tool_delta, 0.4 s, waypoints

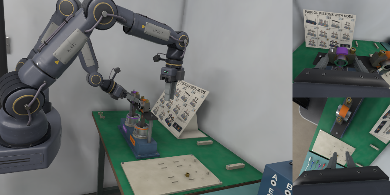R 116 211 844, 0 100 0, 57 0 82, 27. L -35 289 1061, 85 42 33, 36 0 -93, 74. Base. Camera 484, 3 25 97, 100 -10 0

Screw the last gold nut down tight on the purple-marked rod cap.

R415469514501499438500 L500501500500500499490 B500500500
